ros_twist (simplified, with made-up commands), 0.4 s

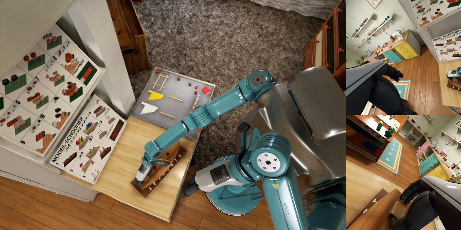R 631 -131 105, -1 0 -100, 87 49 -1, 45, tips 15 18 125, 21 78 125, 4 78 125. L 448 71 670, 0 0 -100, -100 0 0, 96, tips 15 12 123, 21 -106 124, 4 -106 125. Base. Camera 568 146 1273, -15 -44 -88, -95 33 0

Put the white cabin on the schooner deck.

right_twist: {linear: {x: 0.000, y: -0.001, z: 0.055}, angular: {x: 0.00, y: 0.00, z: 0.00}}
right_gripper: {position: 0.043}
right_thumb: {thumb_x: 0.000, thumb_y: 0.000, thumb_z: 0.000}
right_index: {index_x: 0.000, index_y: -0.005, index_z: 0.001}
right_middle: {middle_x: 0.000, middle_y: -0.003, middle_z: -0.001}
left_twist: {linear: {x: 0.000, y: 0.000, z: 0.000}, angular: {x: 0.00, y: 0.00, z: 0.00}}
left_gripper: {position: 0.096}
left_thumb: {thumb_x: 0.000, thumb_y: 0.000, thumb_z: 0.000}
left_index: {index_x: 0.000, index_y: 0.000, index_z: 0.000}
left_middle: {middle_x: 0.000, middle_y: 0.000, middle_z: 0.000}
cmd_vel: {linear: {x: 0.000, y: 0.000}, angular: {z: 0.000}}
